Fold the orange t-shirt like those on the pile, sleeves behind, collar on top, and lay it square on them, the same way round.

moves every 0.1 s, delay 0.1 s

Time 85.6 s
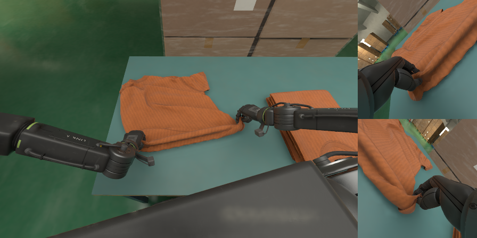C558 R566639336496600507451491586000t507544600i519544605m502550607r490540603l477542592e623549277 L465639310500600509500509400000t514463602i519449606m503451605r489453602l477452592e400558283 E485558

Lt499512502i499500499m500497500r500497500l500495500
Lt500506501i499498500m499496500r500496500l500496500
Lt500502500i500497500
Lt500498499
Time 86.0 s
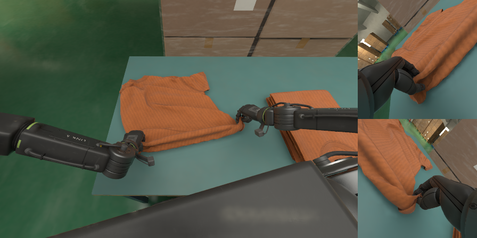C558 R566639336496600507451491586000t507544600i519544605m502550607r490540603l477542592e623549277 L465639310500600509500509400013t512475605i517450605m503448605r489448602l477447592e400558283 E485558

Lt500501499i500496500m500498500r500497500l500497500
Lt500502500m500497500r500497500l500496500
hold
hold
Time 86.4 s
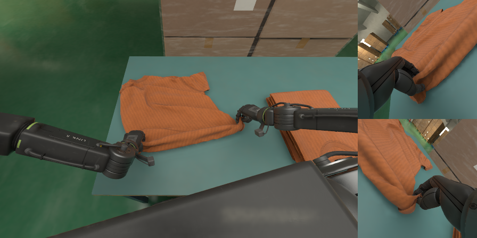C558 R566639336496600507451491586000t507544600i519544605m502550607r490540603l477542592e623549277 L465639310500600509500509400017t512476604i517446605m503446605r489445602l477443592e400558283 E485558

Lt500503500i500497500m500497500r500497500l500497500
Lt500504500i500496500m500497500r500496500l500497500
Lr500497500
hold
Lt500503500i500497500m500497500r500498500l500497500
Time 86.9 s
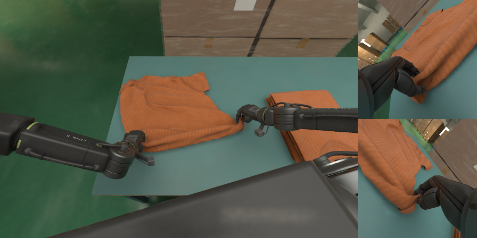C558 R566639336496600507451491586000t507544600i519544605m502550607r490540603l477542592e623549277 L465639310500600509500509400025t512480604i517442605m503442605r489441602l477440592e400558283 E485558

Lt500503500i500497500m500496500r500497500l500496500
Ll500497500
hold
Lt501503500i500497500m500498500r500497500l500498500
Lt501504500i500496500m500497500r500496500l500497500
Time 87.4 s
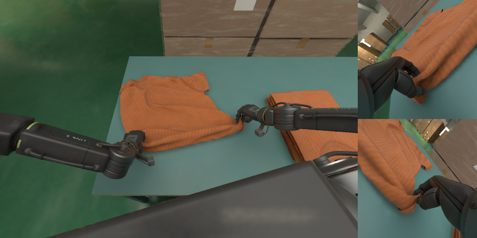C558 R566639336496600507451491586000t507544600i519544605m502550607r490540603l477542592e623549277 L465639310500600509500509400031t512482604i517439605m503438605r489438602l477436592e400558283 E485558

hold
Lt500502500
Lt500503500i500498500m500498500r500498500l500497500
Lt500504500i500497500m500497500r500497500l500496500
Lt500503500
